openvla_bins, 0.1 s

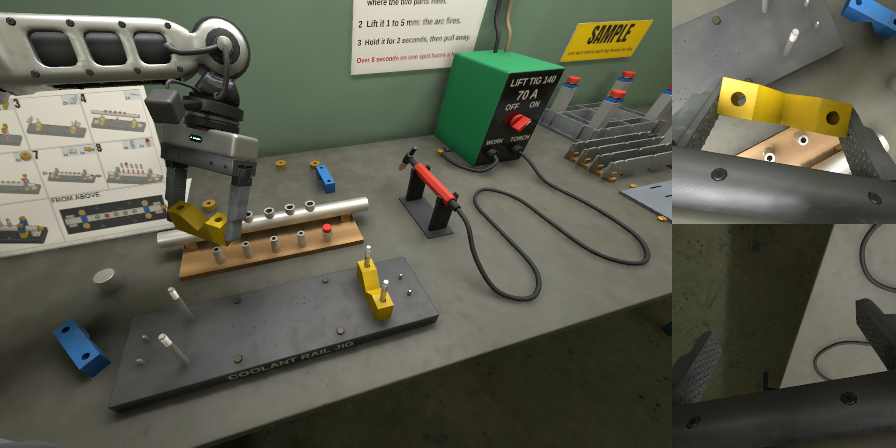R 400 37 233, 7 69 72, -66 -51 55, 110. L -179 -3 372, -20 95 23, -92 -26 28, 88. Base. Head 14 43. Camera 401, 0 -74 -68

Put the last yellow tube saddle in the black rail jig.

128 128 128 128 128 128 255 127 136 120 129 148 146 180 128 128 128 128 128
